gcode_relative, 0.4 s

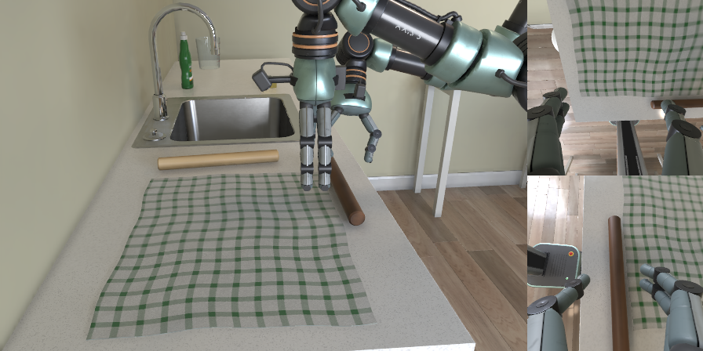R 503 -138 89, 8 53 -85, 99 9 15, 70, tips 0 -45 146, 12 43 147, -12 43 147. L 601 158 199, 0 0 -100, 0 -100 0, 126, tips 0 75 145, 12 -74 147, -12 -74 147. Base. Camera 646 783 453, 4 -91 -41, -100 -3 -2

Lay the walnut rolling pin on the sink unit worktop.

T1 G91 G1 X1.4 Y2.1 Z-2.3 A0.0 B0.0 C0.0 S70.4
